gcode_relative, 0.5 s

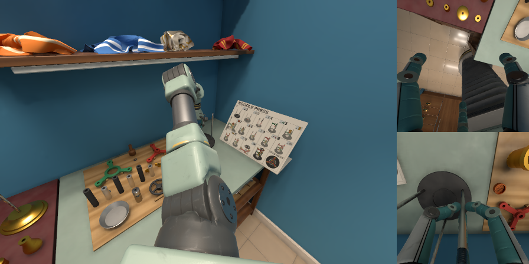R 125 -805 138, 0 0 -100, 97 25 0, 13, tips 0 -13 147, 12 7 147, -14 8 147. L 451 -29 286, 0 0 -100, 0 -100 0, 142, tips 0 82 147, 71 -41 147, -71 -41 147. Base. Head -84 32. Camera 34 -93 583, 9 -84 -53, -99 -10 0

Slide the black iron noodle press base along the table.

T1 G91 G1 X0.0 Y0.0 Z0.0 A0.0 B0.0 C0.0 S3.9
T1 M100 (thumb) 0.0 0.4 -0.4
T1 M100 (index) -3.4 -2.1 -0.9
T1 M100 (middle) 2.5 -1.4 -0.6
